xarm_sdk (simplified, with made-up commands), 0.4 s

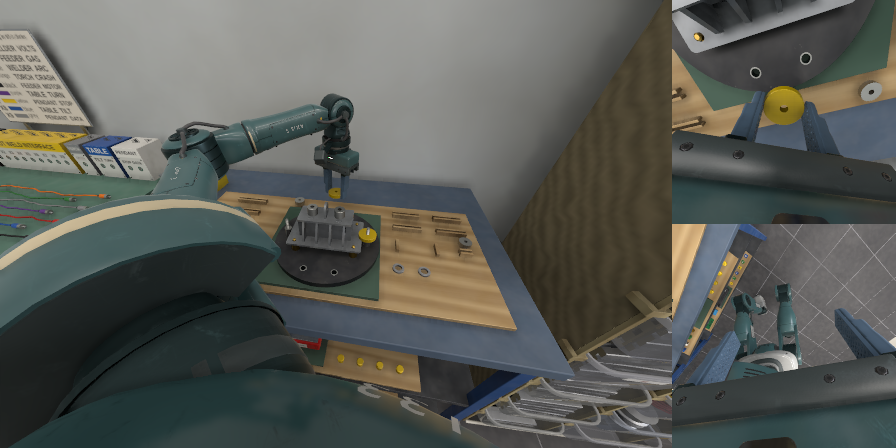R 303 -180 344, 0 0 -100, 0 -100 0, 110. L 444 478 105, 0 0 -100, -19 98 0, 43. Base. Head 49 40. Camera 85 65 441, 50 58 -64, 76 -65 0
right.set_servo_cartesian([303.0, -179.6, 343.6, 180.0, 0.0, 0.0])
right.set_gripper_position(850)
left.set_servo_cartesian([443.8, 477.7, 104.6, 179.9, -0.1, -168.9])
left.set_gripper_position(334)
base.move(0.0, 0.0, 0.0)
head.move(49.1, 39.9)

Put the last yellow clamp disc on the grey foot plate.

right.set_servo_cartesian([303.1, -179.8, 343.6, 180.0, 0.0, 0.0])
left.set_servo_cartesian([344.7, 476.4, 158.8, 180.3, -0.3, -197.2])
left.set_gripper_position(258)
base.move(0.0, -0.1, 0.0)
